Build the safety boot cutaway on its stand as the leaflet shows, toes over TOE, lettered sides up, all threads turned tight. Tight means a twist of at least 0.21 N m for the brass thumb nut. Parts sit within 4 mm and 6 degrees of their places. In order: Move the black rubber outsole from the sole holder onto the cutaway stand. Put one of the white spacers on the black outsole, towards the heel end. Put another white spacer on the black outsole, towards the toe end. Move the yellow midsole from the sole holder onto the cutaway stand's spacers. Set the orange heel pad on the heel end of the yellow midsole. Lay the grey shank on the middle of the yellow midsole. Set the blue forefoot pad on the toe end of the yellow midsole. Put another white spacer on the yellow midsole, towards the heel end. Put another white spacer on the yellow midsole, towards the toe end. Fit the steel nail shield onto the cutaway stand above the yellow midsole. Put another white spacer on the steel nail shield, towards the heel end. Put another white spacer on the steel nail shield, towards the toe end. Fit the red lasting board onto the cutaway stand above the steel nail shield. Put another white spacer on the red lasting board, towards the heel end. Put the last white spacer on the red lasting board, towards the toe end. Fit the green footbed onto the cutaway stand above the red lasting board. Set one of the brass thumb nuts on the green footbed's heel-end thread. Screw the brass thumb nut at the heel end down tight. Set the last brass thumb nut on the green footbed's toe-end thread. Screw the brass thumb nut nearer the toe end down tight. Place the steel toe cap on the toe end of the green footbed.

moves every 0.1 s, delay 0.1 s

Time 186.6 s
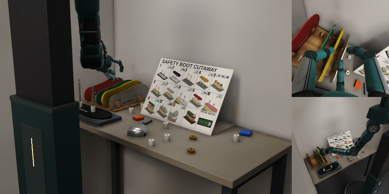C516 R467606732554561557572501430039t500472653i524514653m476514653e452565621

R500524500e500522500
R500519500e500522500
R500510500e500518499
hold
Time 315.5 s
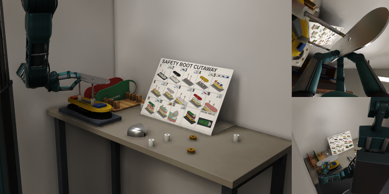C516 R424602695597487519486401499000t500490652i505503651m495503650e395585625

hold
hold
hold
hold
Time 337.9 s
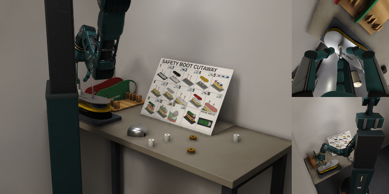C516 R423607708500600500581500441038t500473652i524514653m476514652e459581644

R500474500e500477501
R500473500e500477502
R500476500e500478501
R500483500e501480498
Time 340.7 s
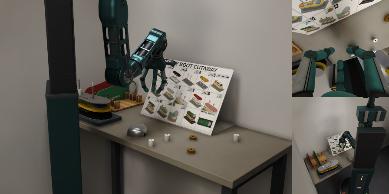C516 R515609663490599491485489402038t500473652i524514653m476514652e480579607

R554513464497522496500
R554514464498521497500
R553514463498520497500
R553515462498520497500
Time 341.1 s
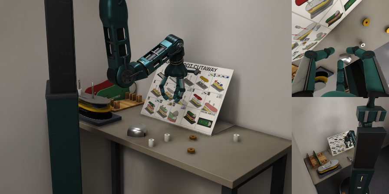C516 R537614649489599491455487412038t500473652i524514653m476514652e482579606

R553515462498520496500
R553515462498519496500
R553514463499518496500
R554515463499518496500
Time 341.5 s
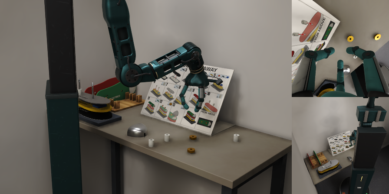C516 R555620635490599492434488425038t500473652i524514653m476514652e489578607

R555515464500518496500
R556515468501517495500
R557514472502516494500
R553515479502514494500
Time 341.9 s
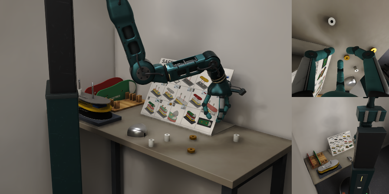C516 R580627619494600495416492447038t500473652i524514653m476514652e501575606

R547516487503511495500
R533517495502507496500
R520515500501504497500
R509510502
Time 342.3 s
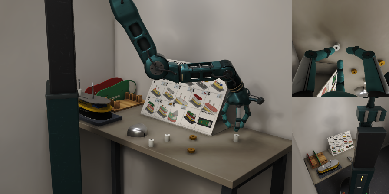C516 R596633614498600500409498459038t500473652i524514653m476514652e514570604

R504504502
hold
R501500501
hold
hold
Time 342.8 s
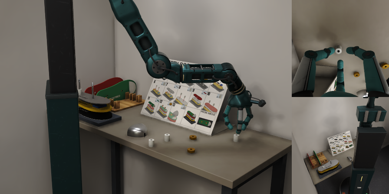C516 R598635614499600500408499460038t500473652i524514653m476514652e516569604

hold
R500508504501500500500
R500516507501500499500
R499520506
R500519503
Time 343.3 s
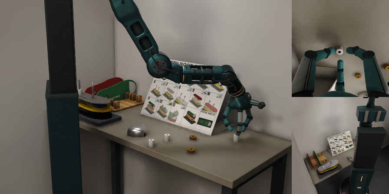C516 R598637615499600500408500460038t500473652i524514653m476514652e517569605

R500513501
hold
hold
hold
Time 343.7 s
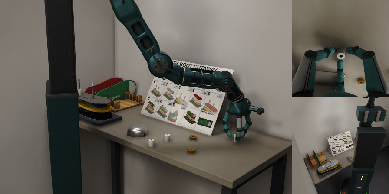C516 R598644617500600500409501460038t500473652i524514653m476514652e518568605

Rt500505500i495497500m504498500
hold
Rt500505500i495497500
Rt500505500i495497499m504498500
Rt500505500i495497499m504498500
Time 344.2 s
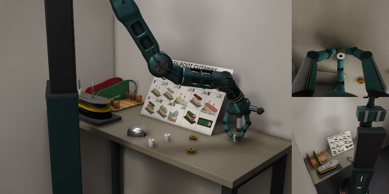C516 R598644617500600500409501460029t500478652i519511653m479512652e518568605

Rt500505500i495497500m504498500
Rt500505500i496498500m504498500
Rt500505500i496498500m504498500
Rt500502499i497498499m503498499
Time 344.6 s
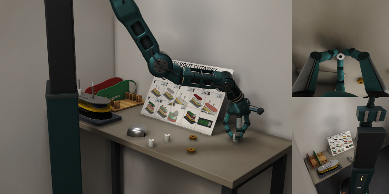C516 R598644617500600500409501460019t500483653i515508653m483510652e518568605

Rt500505497i492495496m508495496
Rt500509495i487492492m513493493
Rt500510494i486492491m513493492
R500494500t500510495i487492492m513493493
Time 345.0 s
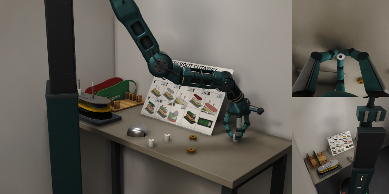C516 R598644617500600500409500460016t500485652i514508652m484509652e518568605

R500484500
R499477500t500509496
R496475500
R487478502499497500500
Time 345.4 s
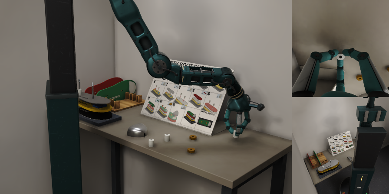C516 R598640617501600500409501460016t500485652i513508652m484509652e516569605

R473482506498494501500
R460486512498491501500
R449488518498488501500
R444488523498485501500
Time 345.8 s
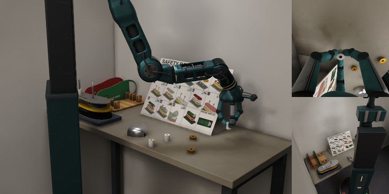C516 R588631619500600498412500453016t500485652i513508652m484509652e506574605

R443488525498484501500
R444488526498483502500
R444487527499482502500
R445486528499481502500
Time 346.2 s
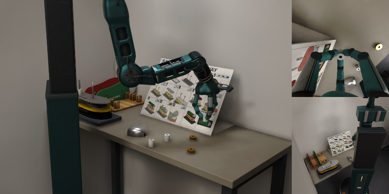C516 R568626627501600496422498437016t500485652i513508652m484509652e488578605

R444485529500480503500
R445485530500478503500
R445485530500477503500
R446485530500476503500
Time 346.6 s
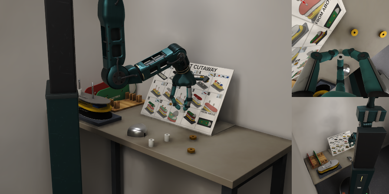C516 R542619640499600494445495416016t500485652i513508652m484509652e475579602

R446484530500475503500
R446484530500474503500
R446484530500473503500
R445484531500473503500
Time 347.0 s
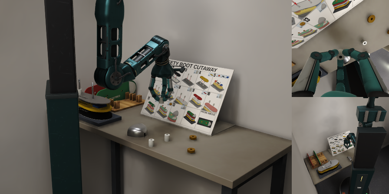C516 R520613652499600493477493403016t500485652i513508652m484509652e471579598

R445484532500472503500
R445485532500472503500
R446485532501473503500
R445484532501474503500
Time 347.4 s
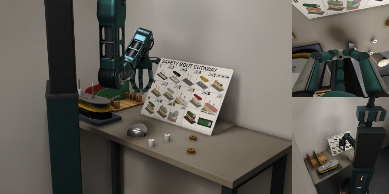C516 R497606664500600491516492402016t500485652i513508652m484509652e475579599

R445483531501474502500
R444483530502475502500
R443482528502477502500
R443481526503479502500
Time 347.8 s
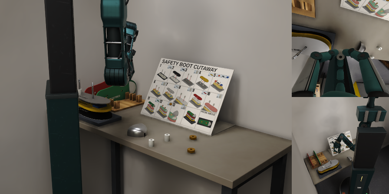C516 R478601674501600492547493412016t500485652i513508652m484509652e477579610

R443481525503479502500
R447483522504481502500
R453487519504484502500
R465494514503489501500
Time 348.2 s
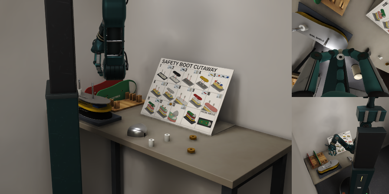C516 R455593684501600496571496430016t500485652i513508652m484509652e473576624

R478501509502494501500
R490505505501497501500
R496504502
hold
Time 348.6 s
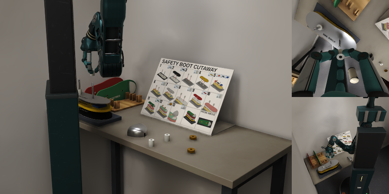C516 R442592689501600500580499440016t500485652i513508652m484509652e469575628

R500500500501500501500
R500500500
hold
hold
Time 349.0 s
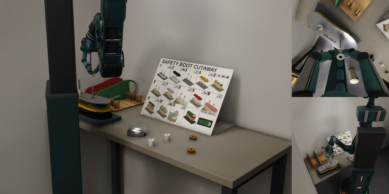C516 R442592689500600501580500441016t500485652i513508652m484509652e470575628

hold
R500508501
R500515501
R500519500
R500518500
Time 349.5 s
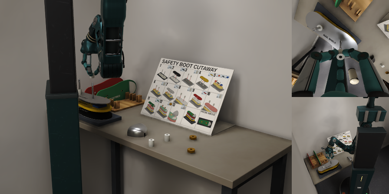C516 R442595690500600501580500441016t500485652i513508652m484509652e470575626

R500515500
R500511500
R500506500
hold
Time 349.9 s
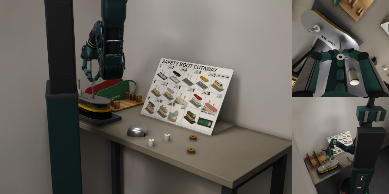C516 R442602690500600501580500441016t500485652i513508652m484509652e471576623

hold
hold
R500508500t500507497i490495495m511494494
R500518500499500500500t500506498i491496496m509495496
R501525500t500505498i492496496m508495496
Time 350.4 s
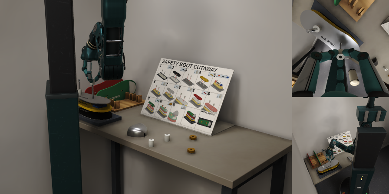C516 R442603690500600501580500441016t500485652i513508652m484509652e471576623

R501526500t500504498i493497496m507496496
R500526500i494497497m506496497
R500524500i494497497
R500519500t500503498i494497497
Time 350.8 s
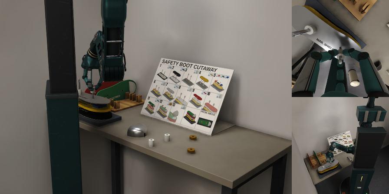C516 R442614690500600499580500441017t500484652i514508652m484509652e472577619

R500513499t500503499i494498498
R500506500i495498498m505497498
Ri495498498
hold
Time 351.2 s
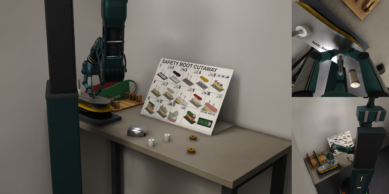C516 R442619690500600500580500441017t500484652i514508652m484509652e472578617

R500500500
Rt500502499i496498498m504498498
Rt500501499i499499499m501499499
Rt500499500i501500500m499500500
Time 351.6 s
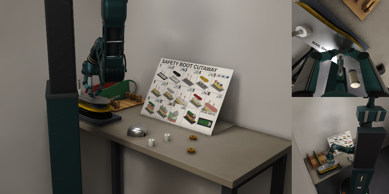C516 R442620690500600500580500441017t500484652i514508652m484509652e472578617

Rt500499500i501501500m499501500
Rt500498500i502501500m498501500
Rt500497500i502501500m498501500
Rt500493500i505503500m495503500
Rt500491500i507504500m494504500
Rm496502500
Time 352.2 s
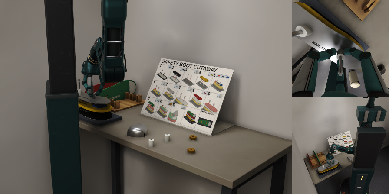C516 R442620690500600500580500441028t500478652i518510652m479512652e472578617

hold
Ri502501500
hold
R500498500
R500490500
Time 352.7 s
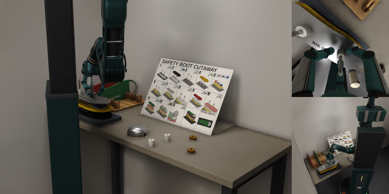C516 R442620690500600500580500441038t500473652i523513652m477513652e472578617

R500481500
R500469500
R500461499
R500456499501500500500
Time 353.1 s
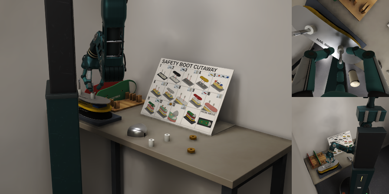C516 R442610690500600500580500441038t500473652i523513652m477513652e472577619

R500458499
R500466500
R500476502498500499500
R500488502
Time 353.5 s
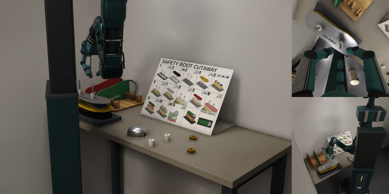C516 R442595690500600501580501441038t500473652i523513652m477513652e470576625

R500496501
hold
hold
B496500503
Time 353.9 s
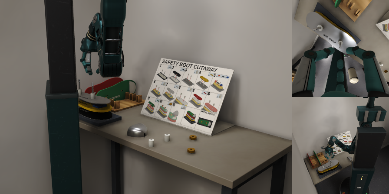C516 R442593690501600500580499441038t500473652i523513652m477513652e469575629

B486500514
B472499529
R495500499 B458498544
B446497555
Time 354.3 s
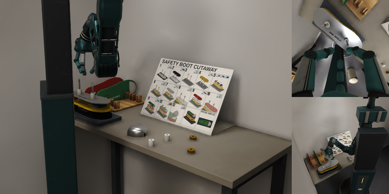C516 R435593688500600499583500444038t500473652i523513652m477513652e463575628

B439497561
B436496564
B438497563
B444497558
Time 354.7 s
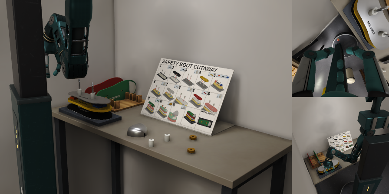C516 R390593673501600500592499461038t500473652i523513652m477513652e435575621

B454498548
B466499536
B481499519
hold
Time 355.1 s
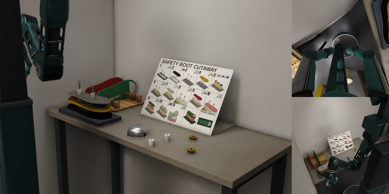C516 R365593660501600500596499472038t500473652i523513652m477513652e413575612

R505500503
hold
hold
hold
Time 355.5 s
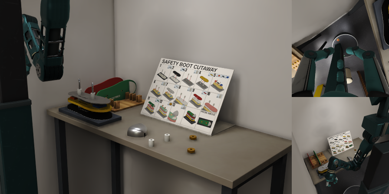C516 R365593660500600500596500473038t500473652i523513652m477513652e412575612

hold
hold
hold
hold
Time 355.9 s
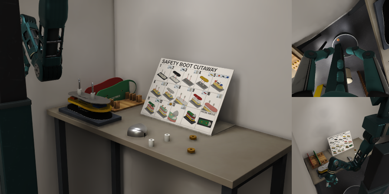C516 R364593659501600500596499473038t500473652i523513652m477513652e412575612

R505502510502502500500t500504500i496498500m504498500
R509503520504505499500
R517506533506508498500t500504500i496498500
R524507544508510498500t500504500i497498500m503498500
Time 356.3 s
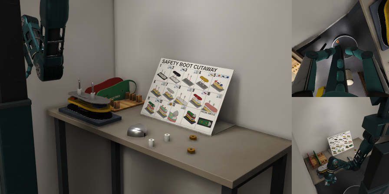C516 R367594665502600503595500469031t500476652i520512652m480512652e412575612

R531508550510511497500t500503499i496498498m504498498
R535507552511512496500t500501500i499499500m501499500
R537507552512511495500t500501500i498499500m502499500
R538506551512511495500t500503499i496498499m504498499
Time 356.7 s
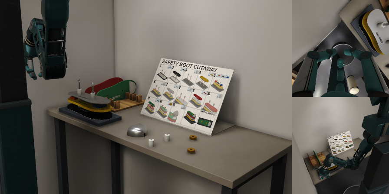C516 R380597685507598516589501454025t500479652i518510652m482510651e415574616

R539505549513510494500t500499500i500500501m500500501
R540504549513509493500t500503499i496498498m503498498
R541503549513508492500t500499501i502501501m498501501
R542502549512508492500t500501500i498499499m502499499
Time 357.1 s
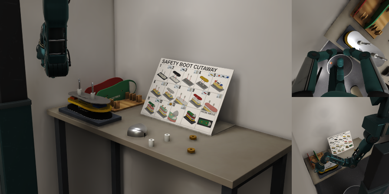C516 R396599706519594530582502442020t500481651i515509651m485509651e417573620

R542501549512507491500t500499501i503502501m498501501
R542500548512506490500i502501501m498501501
R541498548513505490500
R541496549512504490500
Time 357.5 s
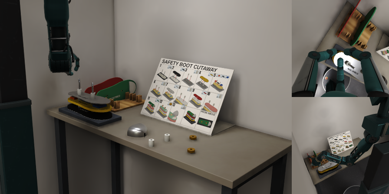C516 R412599724532586540577502436022t500480652i517510652m484509652e420570627

R541495549511504489500
R540494549511503488500
R536493546510502489500
R533491542509502490500
